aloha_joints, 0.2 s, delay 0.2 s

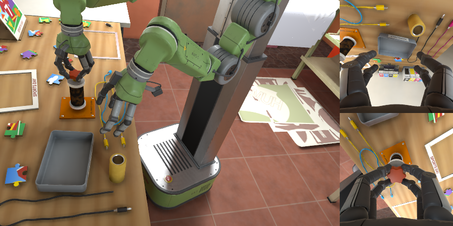R joints -20 11 64 19 142 114 -157, 562 -18 157, 0 0 -100, 76 -65 0, 18, tips 19 -16 146, 18 18 146, -18 16 146, -18 -17 146. L joints 10 6 10 109 56 -127 -65, 549 234 198, 41 -11 -91, 25 97 0, 88, tips 18 52 147, 18 -52 147, -18 -52 147, -18 52 147. Torso joints 814. Base. Camera 737 692 706, -47 -55 -68, -85 50 18
[0.169, 0.103, 0.179, 1.902, 0.970, -2.222, -1.129, 0.70, 0.018, 0.052, 0.147, 0.018, -0.052, 0.147, -0.018, -0.052, 0.147, -0.018, 0.052, 0.147, -0.356, 0.197, 1.113, 0.324, 2.480, 1.998, -2.740, 0.14, 0.019, -0.016, 0.146, 0.018, 0.018, 0.146, -0.018, 0.016, 0.146, -0.018, -0.017, 0.146, 0.814, 0.000, 0.000, 0.000]

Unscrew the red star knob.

[0.169, 0.103, 0.175, 1.901, 0.965, -2.215, -1.134, 0.70, 0.018, 0.052, 0.147, 0.018, -0.052, 0.147, -0.018, -0.052, 0.147, -0.018, 0.052, 0.147, -0.355, 0.206, 1.108, 0.313, 2.485, 1.990, -2.756, 0.17, 0.019, -0.018, 0.146, 0.018, 0.020, 0.146, -0.018, 0.018, 0.146, -0.018, -0.018, 0.146, 0.815, 0.000, 0.000, 0.000]
